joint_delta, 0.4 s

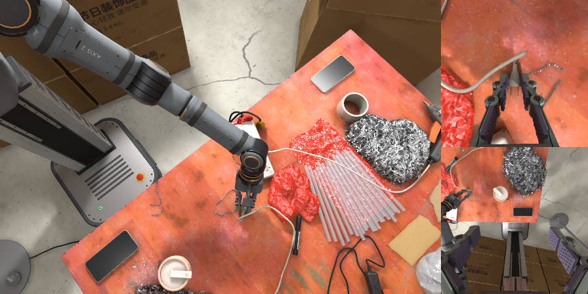R joints 108 -23 7 8 -114 25, 608 25 568, 0 0 -100, 0 -100 0, 106. L joints 27 25 41 56 -62 -81, 581 366 32, 36 -39 -85, -74 -68 0, 21. Torso joints 761. Camera 604 264 1012, -22 16 -96, 63 77 -1

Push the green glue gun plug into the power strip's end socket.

R497500505499498500500 L425508686339353456497
